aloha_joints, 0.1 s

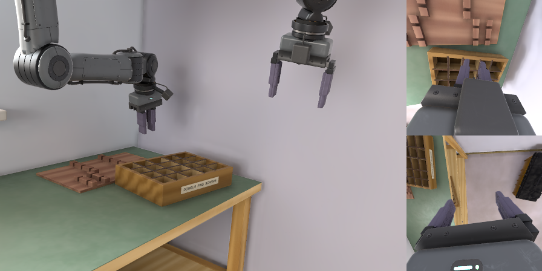R joints 79 22 -88 89 -74 -11 -60, 520 -38 336, 12 19 -97, 56 -82 -9, 94. L joints 1 3 29 93 9 -82 69, 417 500 154, 17 16 -97, 94 26 21, 24. Torso joints 757. Base. Camera -81 -644 420, 52 83 -22, 86 -51 8
[0.014, 0.054, 0.509, 1.623, 0.149, -1.432, 1.196, 0.25, 1.387, 0.388, -1.543, 1.552, -1.297, -0.200, -1.046, 1.00, 0.757, 0.000, 0.000, 0.000]

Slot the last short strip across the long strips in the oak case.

done
